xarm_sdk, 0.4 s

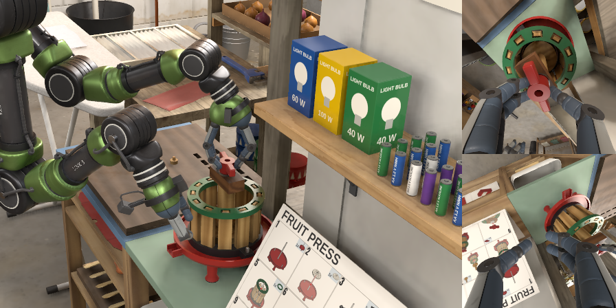R 329 -478 1032, 48 22 -85, 13 94 31, 22, tips 0 -20 145, 12 19 147, -12 19 146. L 507 -300 1045, -8 -11 -99, 82 -58 0, 23, tips 0 22 144, 12 -20 147, -12 -17 146. Base. Camera -115 -1528 1773, 41 79 -46, 90 -44 3
right.set_servo_cartesian([329.5, -478.5, 1031.6, 159.9, 24.8, 163.5])
right.set_gripper_position(146)
right.move_thumb(0.0, -19.9, 144.9)
right.move_index(11.5, 18.8, 146.7)
right.move_middle(-11.5, 18.9, 146.4)
left.set_servo_cartesian([507.3, -299.9, 1044.7, -179.8, 8.1, 54.9])
left.set_gripper_position(156)
left.move_thumb(0.0, 22.0, 143.5)
left.move_index(11.5, -19.5, 146.7)
left.move_middle(-11.5, -16.9, 146.1)
base.move(0.0, 0.0, 0.0)

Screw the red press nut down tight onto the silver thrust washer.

right.set_servo_cartesian([329.6, -478.5, 1031.5, 159.9, 24.8, 163.5])
right.set_gripper_position(145)
right.move_thumb(0.0, -20.0, 144.9)
right.move_index(11.5, 18.4, 146.6)
right.move_middle(-11.5, 18.5, 146.3)
left.set_servo_cartesian([508.8, -299.0, 1044.7, -180.1, 7.8, 50.1])
left.set_gripper_position(50)
left.move_thumb(0.0, -4.7, 130.9)
left.move_index(11.5, 10.2, 133.8)
left.move_middle(-11.5, 6.0, 135.8)
base.move(-0.1, 0.0, 0.0)
